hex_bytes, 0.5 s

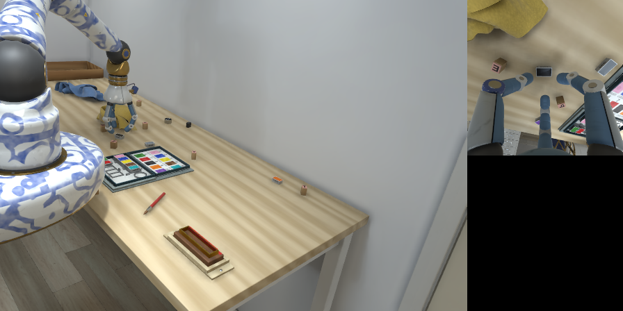R -338 472 1217, 0 100 -2, 60 -1 -80, 44, tips 0 -31 146, 26 15 146, -26 15 147. Base. Camera 517, 5 40 92, 99 -12 0

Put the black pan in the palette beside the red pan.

7F07F586C80F81180EB0A800800800800800800800800800800800800
